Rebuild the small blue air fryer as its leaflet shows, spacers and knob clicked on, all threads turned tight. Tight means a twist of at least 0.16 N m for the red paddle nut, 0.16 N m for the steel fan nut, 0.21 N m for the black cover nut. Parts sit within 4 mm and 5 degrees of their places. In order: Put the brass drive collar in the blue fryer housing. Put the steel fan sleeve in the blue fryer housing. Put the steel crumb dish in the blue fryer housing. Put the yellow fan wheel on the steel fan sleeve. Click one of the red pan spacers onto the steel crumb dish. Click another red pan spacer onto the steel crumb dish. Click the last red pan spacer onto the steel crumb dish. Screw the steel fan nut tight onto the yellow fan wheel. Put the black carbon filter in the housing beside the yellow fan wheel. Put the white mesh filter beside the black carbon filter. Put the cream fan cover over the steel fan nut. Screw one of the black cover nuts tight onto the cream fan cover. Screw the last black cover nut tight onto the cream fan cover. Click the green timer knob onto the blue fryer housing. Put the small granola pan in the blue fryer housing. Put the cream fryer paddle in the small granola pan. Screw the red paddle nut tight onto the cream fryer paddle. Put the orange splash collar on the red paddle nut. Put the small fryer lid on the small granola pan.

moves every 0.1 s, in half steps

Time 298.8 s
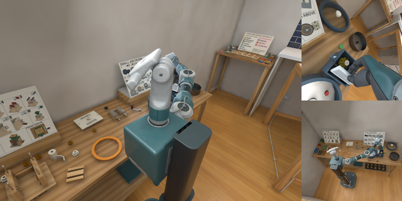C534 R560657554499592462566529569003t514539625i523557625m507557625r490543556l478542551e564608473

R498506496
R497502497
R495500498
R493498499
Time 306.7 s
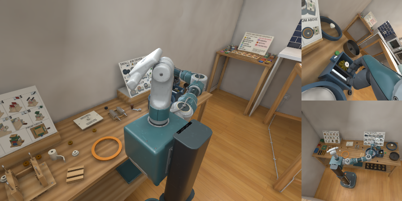C534 R557661550515598491567496574013t515533625i524560625m507561626r490541565l479539559e582611467

R464496480500496500500t500489500i500512500m500511500
R437498467500492500500t500487500i500513500m500513500
R415498455501490502500e485492506
R402498449501486502500e481490508
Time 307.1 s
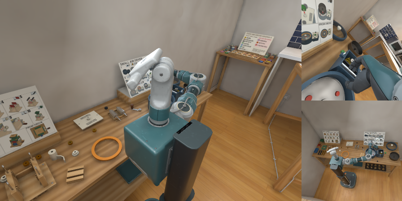C534 R543661543515599493563496578039t515520625i524573625m507574626r490540566l479539559e580610467

R399498448501484502500e476490510
R398500446501482502500
R398498446502482504500
R398498446500480504500
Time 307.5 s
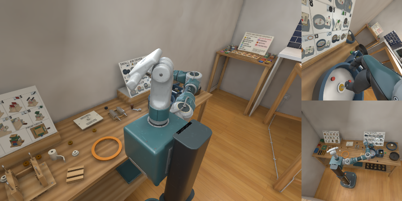C534 R521661533514599496552496585040t515519625i524574625m507575626r490540566l479539559e574609470

R397498447500478504500
R397498447500478504500
R398498446502478504500e448488515
R398498446502476504500
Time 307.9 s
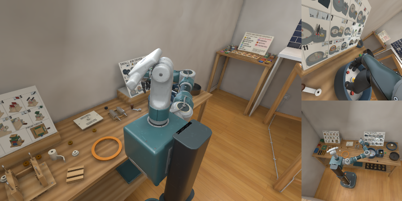C534 R500661522513599498537497593040t515519625i524574625m507575626r490540566l479539559e565608473

R398498446500474504500
R398500446499474503500
R399498448500474504500
R399498448500474504500e438492506
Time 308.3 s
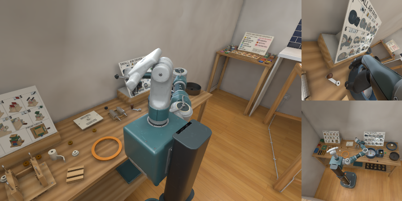C534 R478661512510599500519498598040t515519625i524574625m507575626r490540566l479539559e553607475

R398498446500474504500e432492504
R397496447500474504500e434492501
R398498446500476504500
R399498448500476504500
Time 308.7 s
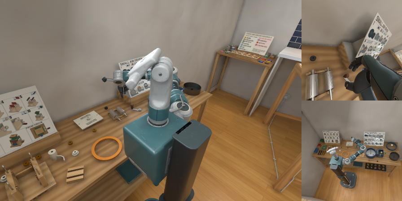C534 R456661501507600501501499600040t515519625i524574625m507575626r490540566l479539559e538605475

R399498448500476504500
R399498448500474504500e428498488
R398498446500476504500
R398498446500478504500
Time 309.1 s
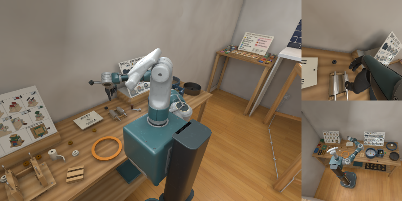C534 R435661491505600502483499599040t515519625i524574625m507575626r490540566l479539559e522605473

R398500446500478504500
R399500448500478504500e422506471
R399502448500480504500e424504466
R402512449499482503500e421510461
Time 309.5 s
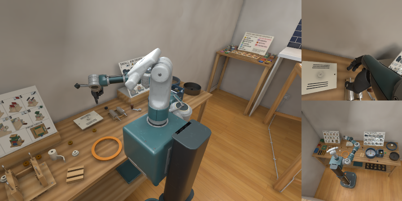C534 R413662481502600501469500595040t515519625i524574625m507575626r490540566l479539559e505606467

R404526450499482503500e420524457
R418550458499484503500e434536460
R442578469500486504500e454548471
R469590482500490504500e474552483
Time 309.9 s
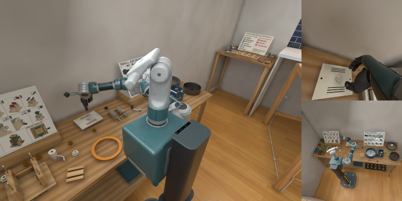C534 R397674473501600500458500591040t515519625i524574625m507575626r490540566l479539559e491612459

R491586493501494502500e487550490
R500572500e493542492
R502552499e498530494
R501532497e493518494
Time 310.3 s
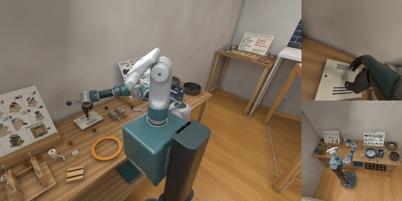C534 R397688473500600500457500590040t515519625i524574625m507575626r490540566l479539559e490621457

hold
hold
hold
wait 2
R504512498
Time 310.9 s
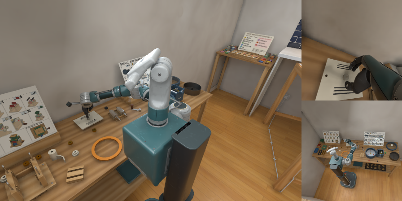C534 R397689473500600500457500590040t515519625i524574625m507575626r490540566l479539559e489621457

R506526500
R506536500
R503536501
R501530497
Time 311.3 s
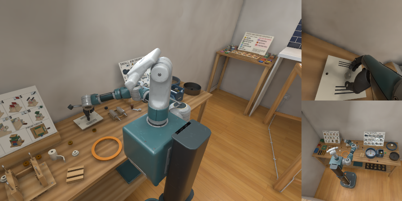C534 R398695473500600500457500590040t515519625i524574625m507575626r490540566l479539559e490625457

R501522497
hold
hold
R501508497500500500500
hold
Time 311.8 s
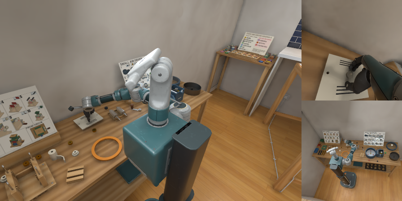C534 R398697473500600500457500590040t515519625i524574625m506574625r490540566l479539559e489626456

Rt501505500i500497500m500497500
Rt500507500i500495500m500495500
hold
Ri500495500m500495500
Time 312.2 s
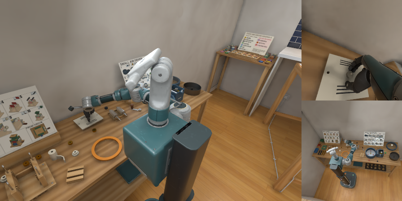C534 R398697473500600499457500590034t514521625i524569625m506570625r490540566l479539559e489626456

Rt501507500i500495500m500495500
Ri500495500m500495500
Rt501508499i500495500m500495500
Rt501510499i499500500m500499500
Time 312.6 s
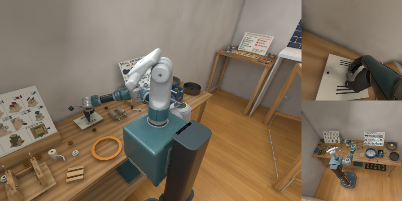C534 R398697473500600499457501590027t514523625i524565626m507565626r490540566l479539559e489626456

hold
hold
Rt500507500
hold
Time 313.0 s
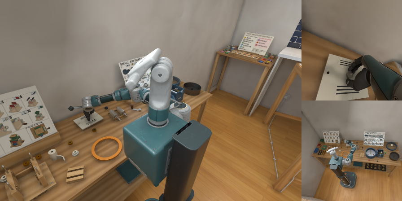C534 R398697473500600499457500590024t515528625i523566626m506566626r490540566l479539559e489626456

Rt500507500
Rt500509499
hold
Rt501509499
Rt501508497i500497499m500496498
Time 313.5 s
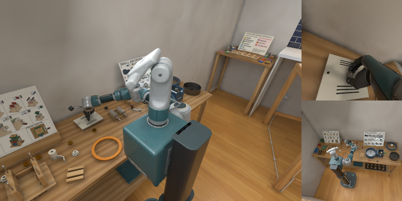C534 R398697473500600499457500590019t515533625i523567626m507566626r490540566l479539559e489626456

Rt502518494i499491498m499491497r500500498l500500498
Rt503527489i499486496m499486494r500500497
Rt504530487i498486495m499485494l501500497
R501504497r500500497
R501488497r500500497l501501497
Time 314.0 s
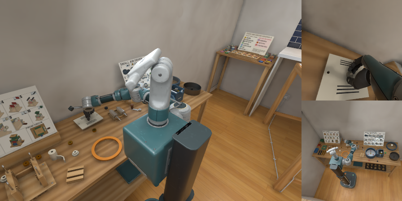C534 R398697473500600499457500590016t515534624i524565625m506564625r490540563l479539557e489626456

R502466499
R501430497t503528488i498486496r500500497l500500498e508460510
R503404497l500500498e506448510
R502388495r500501497l500500498e506442509
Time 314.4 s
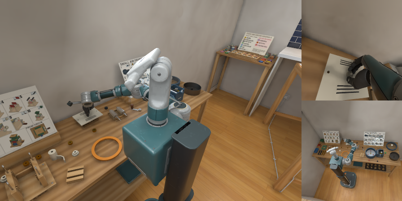C534 R398685473500600500457500590016t515534624i524565625m506564625r491540559l479540554e491619459

R502386495500502500500e502446504
R507386491500508500500e507444501
R520396481500512500500r499501498l500501499e510446503
R550428473500516500500e528458515
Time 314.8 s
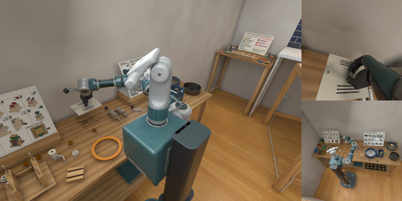C534 R400663472500600500461500592015t515534624i524565625m506564625r490541557l479540552e493607460

R581462476500520500500
R600488502499522498500
R604498529499522498500t502528488i498486495r500501499l500501499
R603502547499524498500e580498537
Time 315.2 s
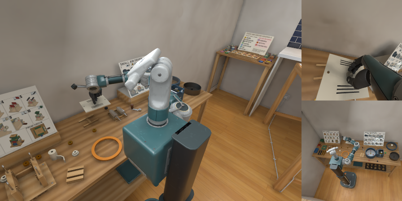C534 R419658472499600500475500597015t515534624i524565625m506564625r490542556l478541551e506604467

R602500554499526498500e577500531
R598500555499528498500e575500526
R598500555499528498500e578502522
R598500555500528500500e574502517
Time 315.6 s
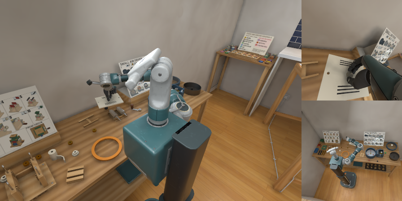C534 R440658484500600500495500600015t514534624i524564625m506564625r490543556l478542551e523604473

R598498555500530500500e577504514
R598498555499530498500e575508510
R598498555499530498500e574508507
R598500555499532498500e572506503
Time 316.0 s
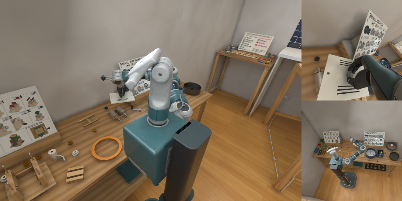C534 R460658496500600500516500599015t514534624i524564625m506564625r490543556l478542551e540605476

R598498555500532500500e571502499
R598498555500532500500
R597498553502532499500
R598498555501532497500
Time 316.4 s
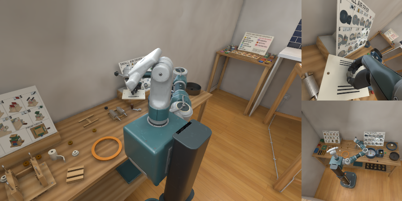C534 R481658508499600500539501592015t514534624i524564625m506564625r490543556l478542551e554606475

R598498555499532498500
R598498555500532500500e554506489
R598498555500532500500e551504488
R597496553500530500500e543506489
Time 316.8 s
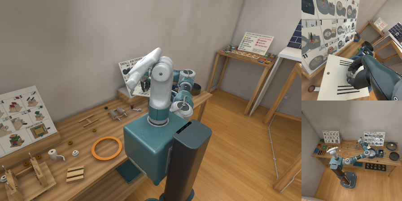C534 R502658521500600499559501581015t514534624i524564625m506564625r490543556l478542551e566607473

R597498553501530497500e537508489
R598498555501528497500e532508489
R598496555500528500500e532502487
R597496553500526500500
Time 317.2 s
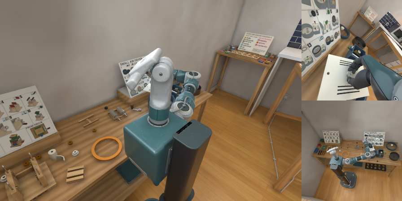C534 R522658533500600499575501567015t514534624i524564625m506564625r490543556l478542551e573609470

R597496553502526499500
R597498553502524499500
R598498555502522499500
R595498554502520499500
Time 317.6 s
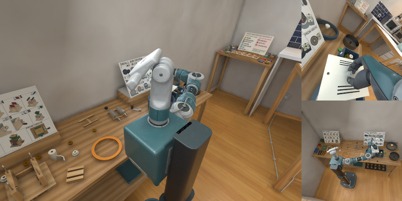C534 R543658545500600499585501552015t514534624i524564625m506564625r490543556l478542551e577610469

R594498550500518500500t504528489i497485495
R583500546500514500500e490496502
R571502538502512499500
R550506527
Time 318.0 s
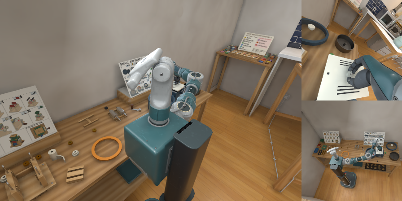C534 R561659555499600498591501542016t514534625i523564625m506564625r490543556l478542551e576610469

R530510516
R513506506
R504500498
R500496496502502499500
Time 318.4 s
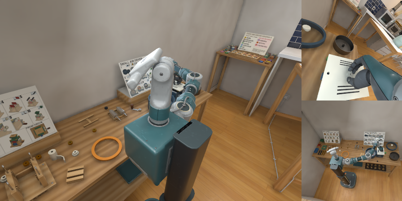C534 R565661558500600499591501542016t514534625i523564625m506564625r490543556l478542551e575610470

hold
hold
R498498496
R498502496
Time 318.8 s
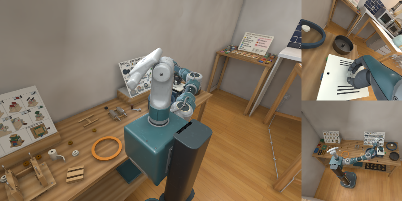C534 R565661558500600499591500541016t514534625i523564625m506564625r490543556l478542551e575610470

R496506495502502499500
R495506493
R495506493502502499500
R498508494
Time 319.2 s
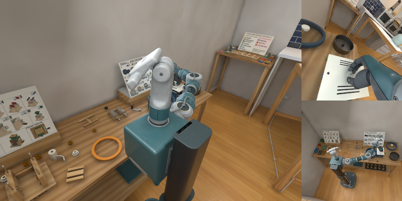C534 R565663558500600501592499539016t514534625i523564625m506564625r490543556l478542551e575611470

R498508496
R498508496
R498508496
R500508496
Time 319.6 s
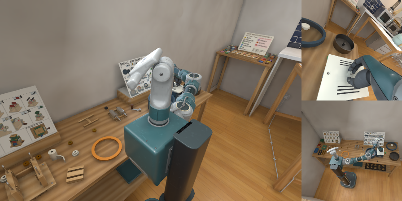C534 R564665558500600500592499539016t514534625i523564625m506564625r490543556l478542551e575612470

R500508496
R500508496
R498508496
R498506496
